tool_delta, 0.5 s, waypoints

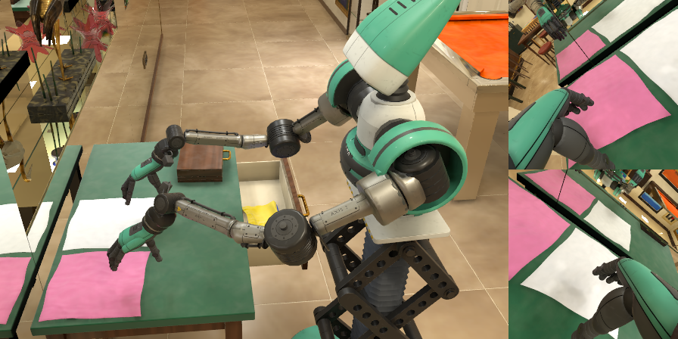R -330 915 1295, 1 100 -7, -100 0 -10, 95, tips 15 -8 124, 21 102 125, 4 102 126, -13 102 122, -28 101 104. L -308 922 1035, -1 100 7, 100 0 9, 95, tips 15 8 124, 21 -102 125, 4 -102 126, -13 -102 122, -27 -101 104. Base. Camera 1806, 0 53 85, 100 0 0

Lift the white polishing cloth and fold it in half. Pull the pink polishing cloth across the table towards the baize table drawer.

R500501501500500500499t500500501i500500500m500500500r500500500l499500501 L500499501500501501499t500500500i500500500m500500500r500501500l499500500 B507500500
